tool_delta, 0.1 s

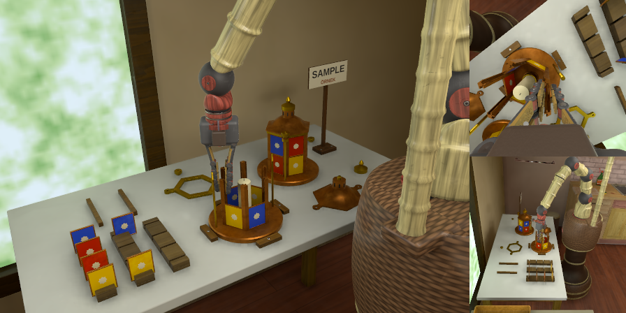R -57 546 974, -1 100 1, -100 -1 0, 14. Base. Camera 1444, -2 43 90, 100 5 0

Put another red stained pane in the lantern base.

R502502445501500501500 B500500500
